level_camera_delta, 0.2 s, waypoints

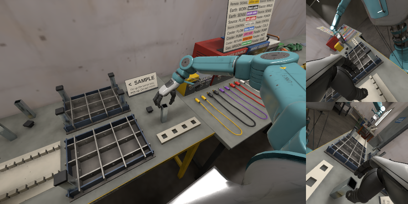R 62 470 471, -3 100 -1, -94 -3 -33, 48, tips 15 15 124, 21 78 126, 4 79 125. L -488 387 117, 0 100 0, -86 0 -51, 46, tips 15 -16 124, 21 -77 125, 4 -77 126. Base. Head -31 44. Camera 613, 0 70 72, 100 0 0

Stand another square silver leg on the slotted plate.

R499521499500500501499t500500500m500501500 L500500500500500500501t500500500i500501500m500500500 B500500500 E501500
